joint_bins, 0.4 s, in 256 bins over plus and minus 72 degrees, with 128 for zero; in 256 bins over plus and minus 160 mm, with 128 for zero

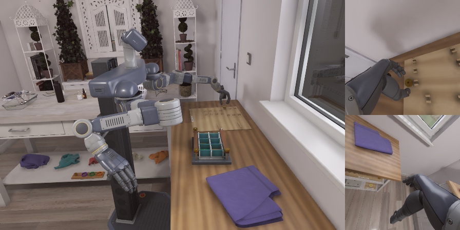R joints 45 102 89 111 -76 -114 -135, 140 -525 203, 0 0 -100, 96 -27 0, 96, tips 15 -12 123, 21 106 124, 4 106 125, -13 107 122, -28 104 102. L joints 64 82 -102 28 100 -40 -5, 543 693 56, 0 -1 -100, -83 -55 0, 41, tips 15 -19 125, 23 -75 126, 6 -74 125, -10 -40 66, -22 -40 59. Torso joints 531. Base. Camera 474 -1163 755, -18 90 -40, 98 18 -5

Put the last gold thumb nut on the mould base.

128 128 128 128 128 128 128 255 128 128 128 128 128 128 128 128 128 128 128 128 128 128 128 126 127 129 124 129 128 125 108 128 128 128 128 128 128 128 128 128 128 128 128 128 128 128 128 128 128 128
